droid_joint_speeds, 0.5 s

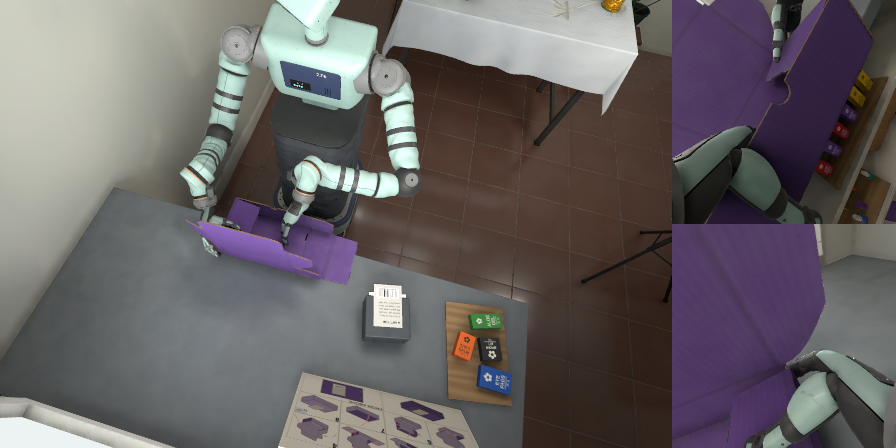R joints 47 15 -3 94 58 -90 105, 646 -92 856, 18 84 -51, 82 -41 -40, 81, tips 15 -8 103, 18 90 104, 3 88 105. L joints 65 41 -58 115 55 -103 92, 536 69 808, 16 12 -98, -95 27 -12, 81, tips 15 7 103, 18 -84 106, 3 -90 105. Torso joints 159. Base. Camera 991 272 1863, -44 -7 -90, -27 96 6

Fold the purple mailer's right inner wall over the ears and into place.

[-0.01, -0.05, -0.08, 0.12, -0.29, -0.17, 0.30, 0.00, -0.003, 0.001, 0.000, 0.000, 0.000, 0.000, 0.000, 0.000, 0.000, 0.00, 0.00, 0.00, 0.00, 0.00, 0.00, 0.00, 0.18, -0.002, 0.001, 0.001, -0.002, 0.001, 0.000, 0.000, 0.000, 0.000, 0.000, 0.000, 0.000, 0.000]
